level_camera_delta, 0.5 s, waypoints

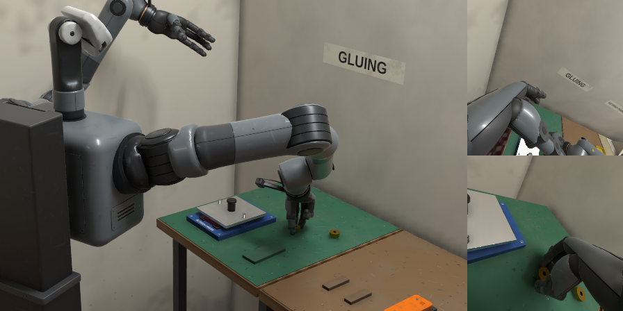R 189 848 1673, 0 100 0, 37 0 93, 23, tips 17 25 123, 25 66 124, 6 64 125, -13 40 66. L -91 389 1864, 68 39 -63, -56 -29 -78, 96, tips 17 13 122, 29 -106 123, 6 -107 125, -18 -107 121. Camera 866, 1 36 93, 100 -3 0

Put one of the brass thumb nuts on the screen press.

R500500500501500501481t501519495i499491498m500490497r500500497 L500500500
